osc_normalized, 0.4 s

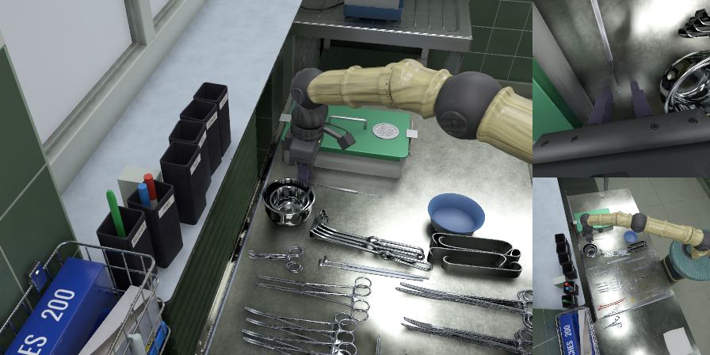R 665 -329 918, 1 0 -100, 7 100 1, 30. Camera 540 531 1687, 18 -73 -66, -97 -23 -1

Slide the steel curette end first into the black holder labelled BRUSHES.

[-0.097, -0.006, -0.028, 0.000, 0.000, 0.000, 0.45]
